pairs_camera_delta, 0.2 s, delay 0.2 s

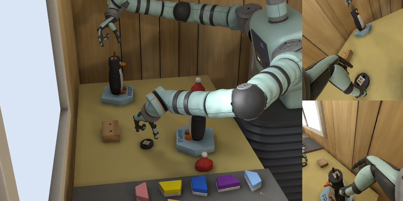R -167 -239 1773, 33 93 -15, -88 24 -42, 41, tips 13 2 105, 13 76 106, 6 36 62. L -16 108 1457, 15 79 60, 80 26 -55, 45, tips 13 0 104, 13 -79 106, 5 -37 61. Base. Camera 805, -2 -89 -45

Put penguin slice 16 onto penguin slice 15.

R: position x=+0 y=+0 z=+0 rotation rx=+0.1 ry=+0.0 rz=+0.0 grip=-1 thumb thumb_x=+0 thumb_y=+0 thumb_z=+0 index index_x=+0 index_y=+0 index_z=+0 middle middle_x=+0 middle_y=+0 middle_z=-1 | L: position x=+4 y=+9 z=+0 rotation rx=+15.9 ry=-8.8 rz=-15.0 grip=+1 thumb thumb_x=+0 thumb_y=-1 thumb_z=+0 index index_x=+0 index_y=+0 index_z=+0 middle middle_x=+0 middle_y=+0 middle_z=+0 | base forward=+0 left=+0 turn_left=+0.0
